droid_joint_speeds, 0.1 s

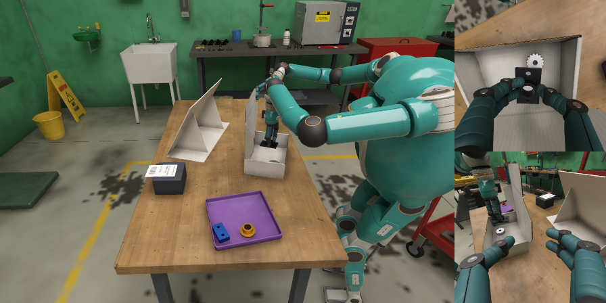R joints 42 59 -19 80 125 -66 22, 550 -244 1012, 29 89 -36, 95 -31 0, 50, tips 0 -34 145, 12 33 146, -12 33 147. L joints 80 28 -58 82 75 -100 -33, 483 25 923, -1 1 -100, 17 99 0, 21, tips 0 17 145, 12 -17 146, -12 -24 146. Torso joints 482. Base. Camera 415 1014 1495, 21 -81 -54, -97 -24 -2

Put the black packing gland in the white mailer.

[0.01, 0.00, 0.00, 0.00, 0.00, 0.00, 0.00, 0.60, 0.000, 0.000, 0.000, 0.000, 0.000, 0.000, 0.000, 0.000, 0.000, -0.01, -0.36, -0.06, -0.40, -0.15, 0.15, 0.40, 0.95, 0.000, 0.000, 0.000, 0.000, 0.000, 0.000, 0.000, 0.000, 0.000, 0.000, 0.000, 0.000, 0.00]
